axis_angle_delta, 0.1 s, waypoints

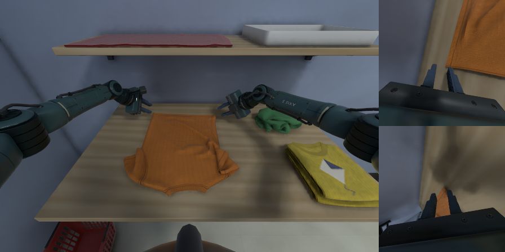R 714 -159 828, 53 52 -66, -45 -49 -75, 27. L 746 200 824, 56 -43 -71, -78 0 -62, 27. Base. Head 0 38. Camera 116 0 1204, 79 0 -62, 0 -100 0

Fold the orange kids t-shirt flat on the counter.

right position: -2.6 -2.3 1.7; rotation: -0.86 -0.50 0.12 9.2; gripper: 2.9
left position: -2.9 3.4 1.7; rotation: 0.05 -0.98 -0.20 1.1; gripper: 2.9
base: 0.1 0.0 0.0
head: 0.0 -0.9
